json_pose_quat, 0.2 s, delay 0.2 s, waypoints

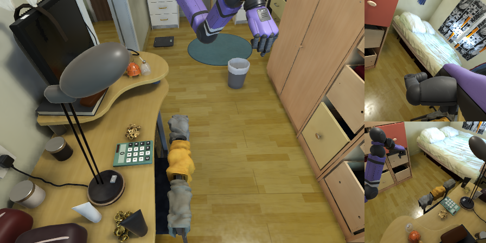R 589 297 1043, 1 2 -100, 94 35 2, 0, tips 52 47 70, 18 51 120, 6 36 87, -9 32 79, -20 33 72. Base. Camera 1194 57 1395, -66 -5 -75, -1 100 -6
{"arm": {"position": [0.589, 0.297, 1.043], "rotation": [0.001, -0.571, -0.821, -0.010], "gripper": 0.000, "thumb": [0.052, 0.047, 0.070], "index": [0.018, 0.051, 0.120], "middle": [0.006, 0.036, 0.087], "ring": [-0.009, 0.032, 0.079], "little": [-0.020, 0.033, 0.072]}, "base": [0.000, 0.000, 0.000]}

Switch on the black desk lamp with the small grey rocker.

{"arm": {"position": [0.590, 0.297, 1.044], "thumb": [0.058, 0.051, 0.062], "index": [0.017, 0.050, 0.120], "ring": [-0.009, 0.032, 0.078]}, "base": [0.100, 0.000, -0.004]}
